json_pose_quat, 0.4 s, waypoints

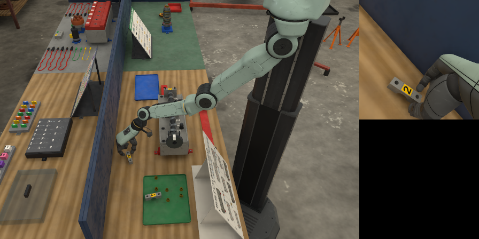R 404 -572 25, 0 0 -100, 82 -57 0, 16, tips 19 31 149, 20 81 150, 8 53 90, -13 48 80. Base. Camera 1145 248 1247, -62 -41 -67, -56 83 2
{"arm": {"position": [0.404, -0.572, 0.025], "rotation": [0.002, 0.886, 0.465, 0.001], "gripper": 0.016, "thumb": [0.019, 0.031, 0.149], "index": [0.020, 0.081, 0.150], "middle": [0.008, 0.053, 0.090], "ring": [-0.013, 0.048, 0.080]}, "base": [0.000, 0.000, 0.000]}

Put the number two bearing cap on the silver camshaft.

{"arm": {"position": [0.404, -0.573, 0.025], "gripper": 0.008, "thumb": [0.019, 0.037, 0.149], "index": [0.020, 0.077, 0.150], "middle": [0.008, 0.052, 0.089], "ring": [-0.013, 0.049, 0.079]}}
